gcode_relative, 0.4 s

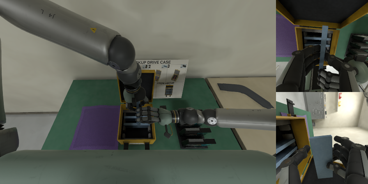R 302 -13 1026, 0 99 -12, -2 12 99, 66, tips 0 -43 145, 23 41 147, 0 41 147, -23 41 147. L 361 1 1052, 2 -11 -99, 1 -99 11, 8, tips 0 14 144, 23 -11 146, 0 -11 146, -23 -12 146. Base. Head 0 55. Camera 126 -2 1504, 57 0 -82, 0 -100 0

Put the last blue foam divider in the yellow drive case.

T1 G91 G1 X0.2 Y-12.7 Z0.8 A0.0 B0.0 C0.0 S66.6
T1 M100 (thumb) 0.0 2.6 0.2
T1 M100 (index) 0.0 -2.0 0.4
T1 M100 (middle) 0.0 -1.7 -0.5
T1 M100 (ring) 0.0 -2.6 0.1
T2 G91 G1 X0.0 Y0.0 Z0.0 A0.0 B0.0 C0.0 S0.0
